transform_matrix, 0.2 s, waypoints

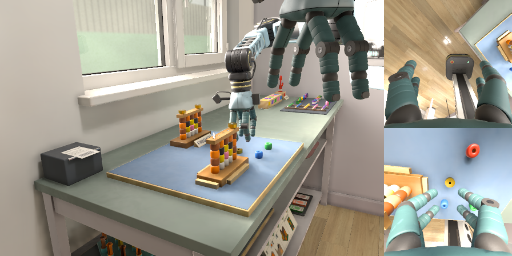R 341 -274 81, -6 5 -100, -63 -78 0, 36, tips 18 -26 131, 19 26 131, -19 26 131, -19 -26 131. L 446 184 289, 0 0 -100, 0 -100 0, 112, tips 19 66 131, 19 -66 131, -19 -66 131, -19 66 131. Base. Camera 684 526 337, -21 -94 -26, -97 23 -4
right matrix: 0.773 -0.631 -0.062 0.341 -0.629 -0.776 0.050 -0.274 -0.080 0.001 -0.997 0.081; gripper: 0.036; thumb: 0.018 -0.026 0.131; index: 0.019 0.026 0.131; middle: -0.019 0.026 0.131; ring: -0.019 -0.026 0.131
left matrix: 1.000 0.000 -0.002 0.446 0.000 -1.000 0.000 0.184 -0.002 0.000 -1.000 0.289; gripper: 0.112; thumb: 0.019 0.066 0.131; index: 0.019 -0.066 0.131; middle: -0.019 -0.066 0.131; ring: -0.019 0.066 0.131
base: 0.000 0.000 0.000

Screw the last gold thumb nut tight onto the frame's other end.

right matrix: 0.848 -0.525 -0.077 0.336 -0.523 -0.851 0.045 -0.280 -0.089 0.002 -0.996 0.063; gripper: 0.035; index: 0.019 0.026 0.132
left matrix: 1.000 0.000 -0.001 0.446 0.000 -1.000 0.000 0.185 -0.001 0.000 -1.000 0.289
